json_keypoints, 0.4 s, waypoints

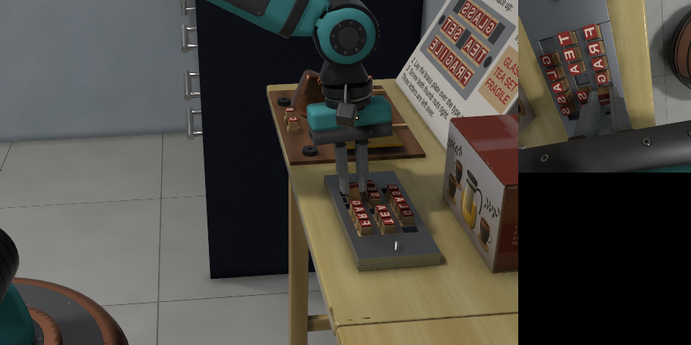R 664 15 56, 9 -8 -99, -98 -19 -7, 14. Camera 613 -1014 606, -7 88 -46, 100 7 -2
{"arm": {"points": [653.4, 25.6, 174.9, 680.5, 18.6, 57.0, 647.3, 12.2, 54.6]}}

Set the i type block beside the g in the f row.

{"arm": {"points": [648.2, 30.0, 164.9, 671.6, 18.5, 47.4, 652.1, 14.8, 45.5]}}
